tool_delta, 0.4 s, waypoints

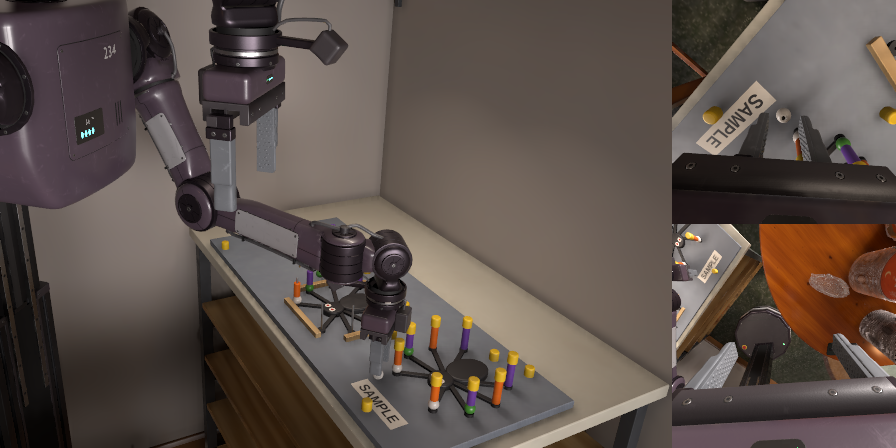R -83 248 669, 0 100 0, -24 0 -97, 110. L 105 694 984, 0 100 1, 34 -1 94, 34. Base. Camera 745, 2 40 91, 100 -4 0

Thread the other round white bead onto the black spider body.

R500500500 L501500521 B500500500
